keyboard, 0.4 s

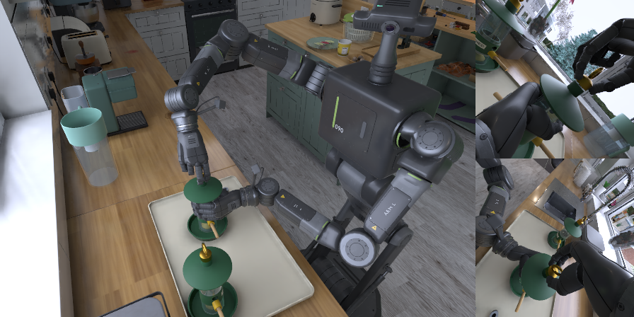R -124 627 721, -2 100 8, 28 8 -96, 18, tips 15 30 124, 24 63 125, 5 64 125, -10 43 56, -22 42 51. L -150 724 734, -91 6 42, 42 0 91, 22, tips 16 -27 122, 21 -68 124, 5 -59 124, -12 -67 121, -27 -79 108. Base. Camera 860, -2 62 78, 100 3 0

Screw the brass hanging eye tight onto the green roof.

R> r1 s1 q32 z6 thumb -2 -14 3 index 1 9 2 middle 0 8 1 L> x15
